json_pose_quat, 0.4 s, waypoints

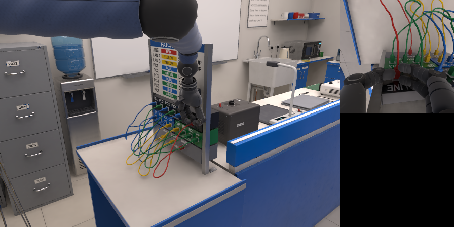R 859 -280 1047, 24 15 -96, 2 99 16, 6, tips 0 -16 159, 15 11 163, -15 14 162. Base. Camera 181 -1051 1464, 55 76 -34, 80 -59 -2
{"arm": {"position": [0.859, -0.280, 1.047], "rotation": [0.118, 0.022, 0.990, 0.078], "gripper": 0.006, "thumb": [0.000, -0.016, 0.159], "index": [0.015, 0.011, 0.163], "middle": [-0.015, 0.014, 0.162]}, "base": [0.000, 0.000, 0.000]}

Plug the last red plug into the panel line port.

{"arm": {"rotation": [0.117, 0.022, 0.990, 0.078], "gripper": 0.017, "thumb": [0.000, -0.022, 0.159], "index": [0.015, 0.018, 0.162], "middle": [-0.015, 0.021, 0.162]}}
